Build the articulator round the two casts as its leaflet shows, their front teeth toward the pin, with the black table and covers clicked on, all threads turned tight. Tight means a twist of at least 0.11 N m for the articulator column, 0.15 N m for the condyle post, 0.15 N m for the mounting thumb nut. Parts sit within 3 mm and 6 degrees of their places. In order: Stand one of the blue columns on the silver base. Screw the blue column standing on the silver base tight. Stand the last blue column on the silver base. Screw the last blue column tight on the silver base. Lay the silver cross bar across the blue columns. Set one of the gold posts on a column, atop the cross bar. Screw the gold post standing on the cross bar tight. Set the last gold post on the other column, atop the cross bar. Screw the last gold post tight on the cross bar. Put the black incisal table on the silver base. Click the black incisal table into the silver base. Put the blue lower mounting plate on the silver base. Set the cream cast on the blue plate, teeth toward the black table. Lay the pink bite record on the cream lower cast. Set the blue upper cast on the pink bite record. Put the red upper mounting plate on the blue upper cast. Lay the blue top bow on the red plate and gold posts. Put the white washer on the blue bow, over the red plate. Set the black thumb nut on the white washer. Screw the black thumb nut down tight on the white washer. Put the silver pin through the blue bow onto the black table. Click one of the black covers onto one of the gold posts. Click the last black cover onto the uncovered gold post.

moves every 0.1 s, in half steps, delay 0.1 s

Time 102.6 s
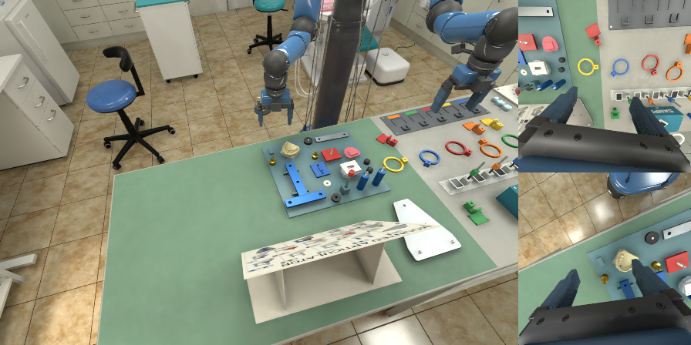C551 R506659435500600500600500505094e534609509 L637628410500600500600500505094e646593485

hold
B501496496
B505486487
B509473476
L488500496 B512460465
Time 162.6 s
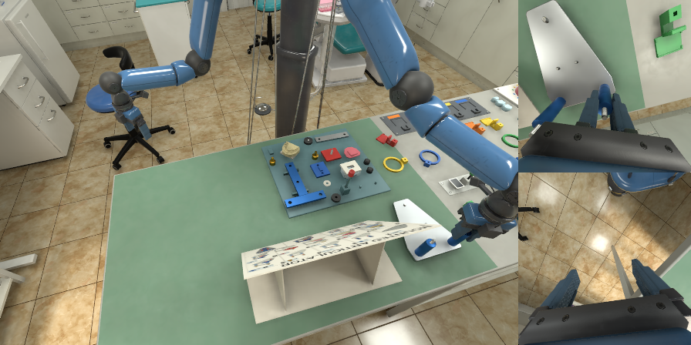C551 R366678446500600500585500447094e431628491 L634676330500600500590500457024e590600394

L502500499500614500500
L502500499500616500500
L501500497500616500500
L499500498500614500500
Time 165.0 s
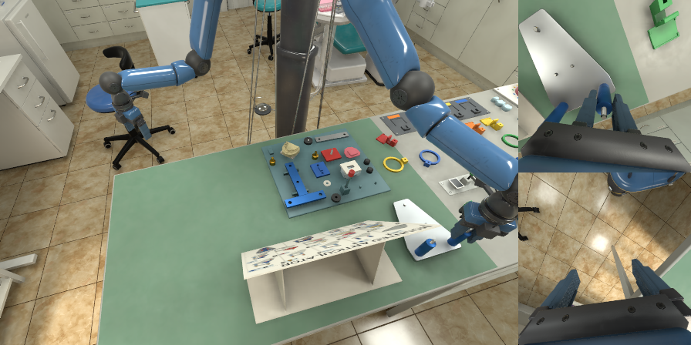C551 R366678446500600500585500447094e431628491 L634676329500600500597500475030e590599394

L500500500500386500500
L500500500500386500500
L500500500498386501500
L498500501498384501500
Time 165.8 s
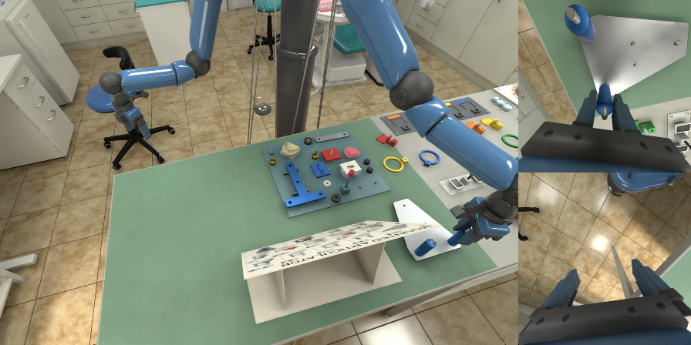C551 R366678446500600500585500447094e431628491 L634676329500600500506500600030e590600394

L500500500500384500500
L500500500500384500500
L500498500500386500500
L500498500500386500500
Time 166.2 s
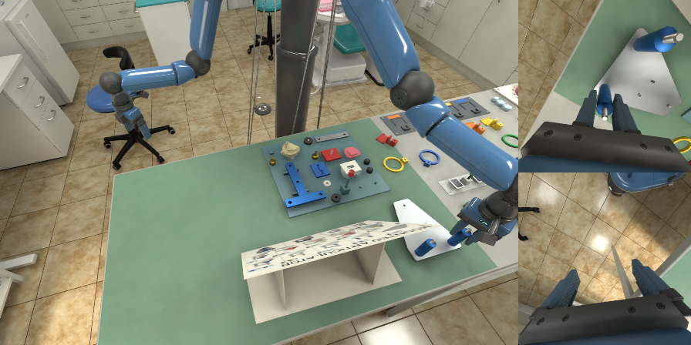C551 R366678446500600500585500447094e431628491 L634676329500600500419500559030e590600394

L500500500500386500500
L500500500500386500500
L500498500500392500491
L500498500500434500500
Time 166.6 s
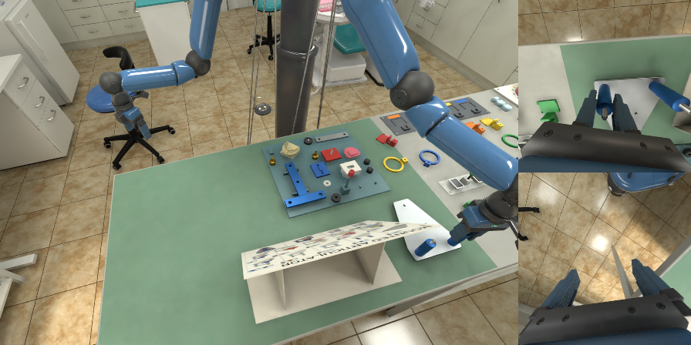C551 R366678446500600500585500447094e431628491 L634676329500600500401500486030e590600394

L500500500500478500500
hold
hold
hold
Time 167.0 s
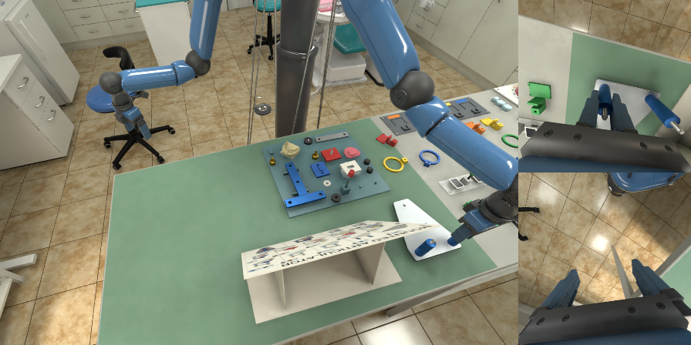C551 R366678446500600500585500447094e431628491 L634676329500600500405500467024e590600394

hold
L500500500500500500496
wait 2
L500500500500550500500
L500500500500598500500
L500500500500612500500
L500500500500614500500
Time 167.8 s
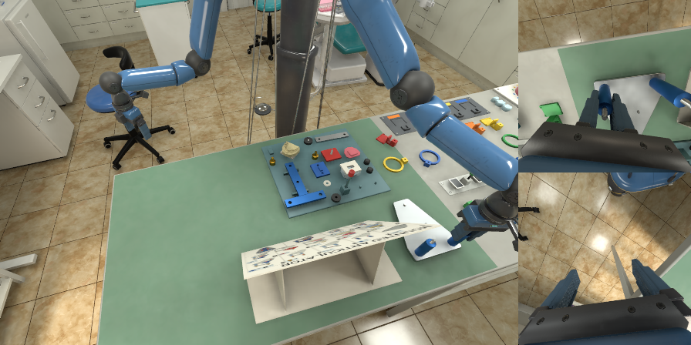C551 R366678446500600500585500447094e431628491 L634676329500600500403500526024e590599394

L500500500500616500500
L500500500500616500500
L500500500500614500500
L500500500500614500500
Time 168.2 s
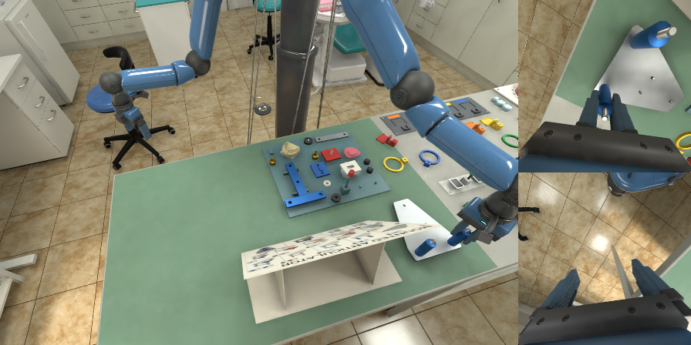C551 R366678446500600500585500447094e431628491 L634676329500600500459500591024e590599394

L501500502498616501500
L501500502498616501500
L500500500500614500500
L502500499499614498500
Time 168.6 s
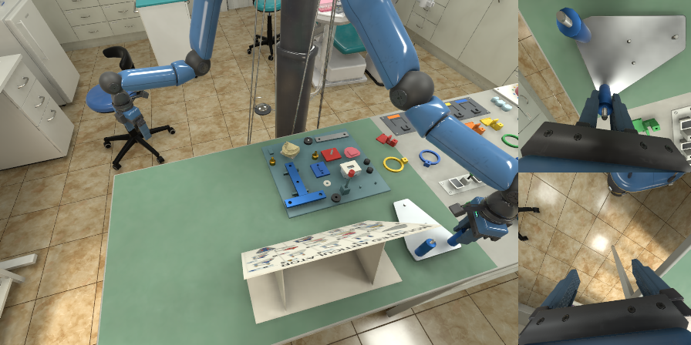C551 R366678446500600500585500447094e431628491 L634676330500600500544500590024e590600394

L502500499499616498500
L502500499500616500500
L502500499500614500500
L502500499500614500500
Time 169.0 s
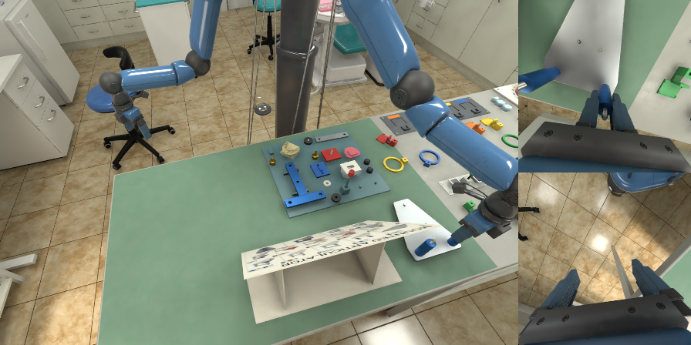C551 R366678446500600500585500447094e431628491 L634676330500600500598500522024e590599394

L502500499500616500500
L502500499500616500500
L502500499500614500500
L502500499500614500500
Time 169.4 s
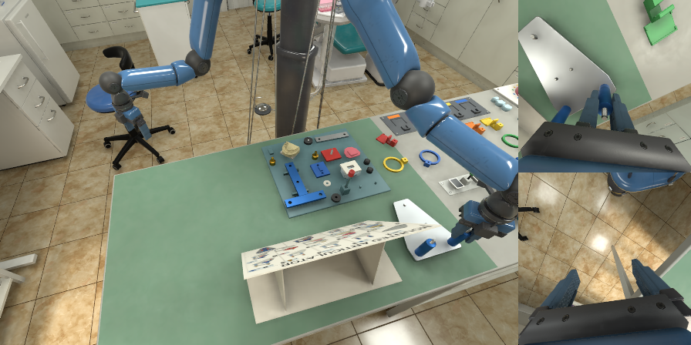C551 R366678446500600500585500447094e431628491 L634676330500600500579500439024e590599394

L501500497498616501500
L499500498498616501500
L499500498500614500500
L499500498499614498500
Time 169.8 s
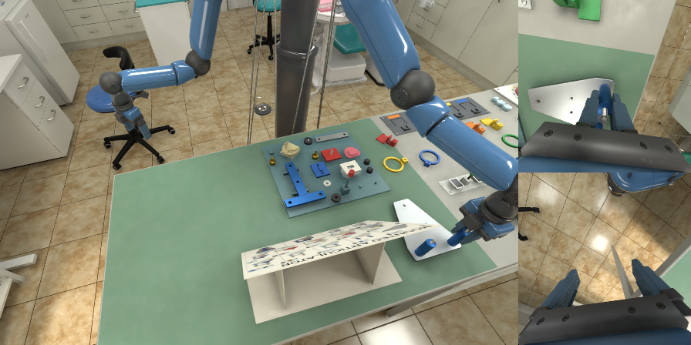C551 R366678446500600500585500447094e431628491 L634676330500600500502500400024e590599394

L500500500499616498500
L500500500500608500510
L500500500500566500506
hold
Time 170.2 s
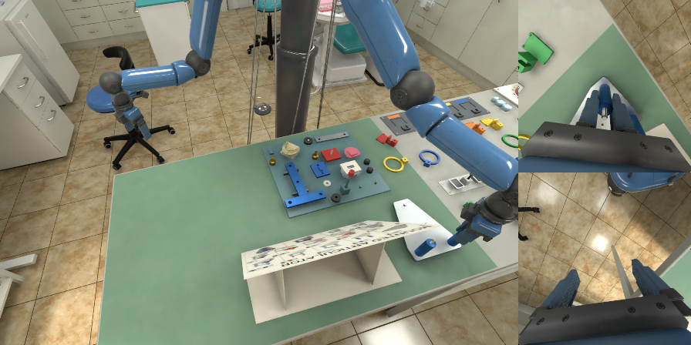C551 R366678446500600500585500447094e431628491 L634677329500600500435500424024e590599394

hold
L500500500500492500500
L500500500500452500500
L500498500500408500500
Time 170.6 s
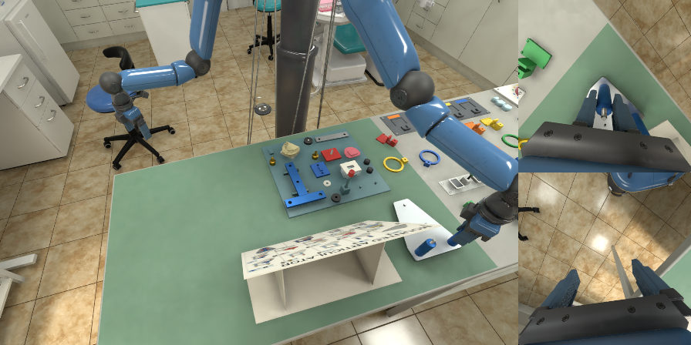C551 R366678446500600500585500447094e431628491 L634677329500600500447500415030e590599394

L500498500500388500500
L500500500500384500500
L501500502500384500500
L501500502500386500500
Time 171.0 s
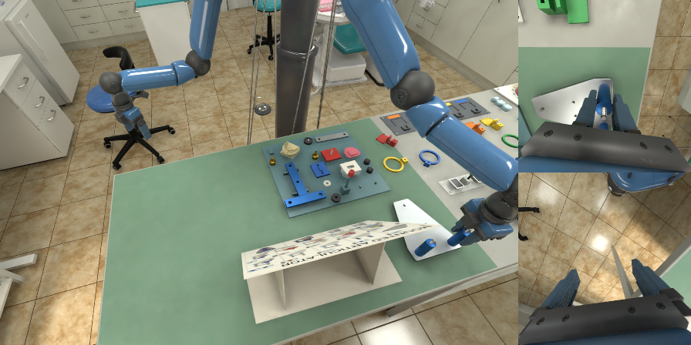C551 R366678446500600500585500447094e431628491 L634677329500600500532500405030e590599394

L501500502500386500500
L500498500500386500500
L500498500500384500500
L500500500500386500500
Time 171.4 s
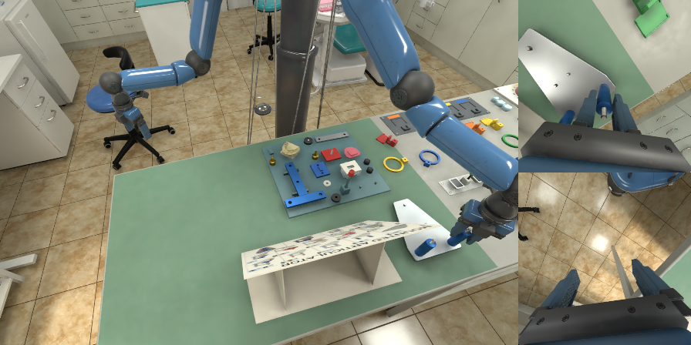C551 R366678446500600500585500447094e431628491 L634676329500600500593500464030e590599394

L500500500500386500500
L501500502500384500500
L499498503498384501500
L498498501498386501500
